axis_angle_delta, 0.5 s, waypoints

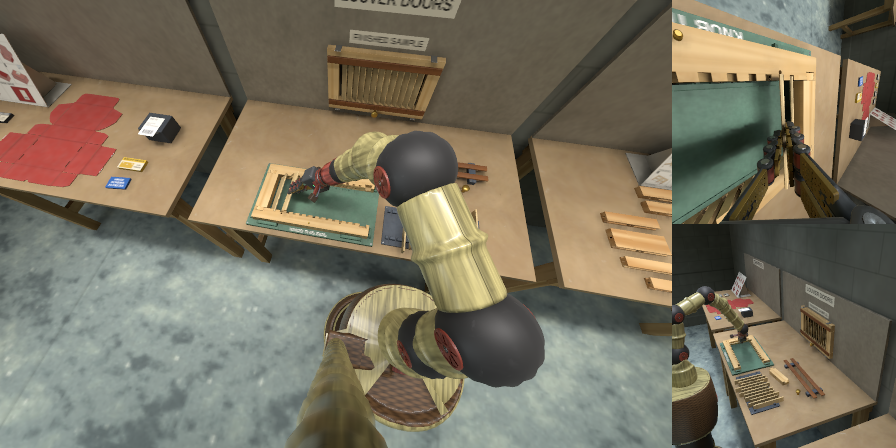R 491 466 70, 5 71 -70, 0 70 71, 5. Base. Head 11 66. Camera 35 206 846, 40 7 -91, 19 -98 0

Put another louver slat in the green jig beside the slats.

position: -0.1 1.6 -1.7; rotation: 0.26 0.59 0.77 1.6; gripper: 0.0
base: 0.0 0.0 0.0
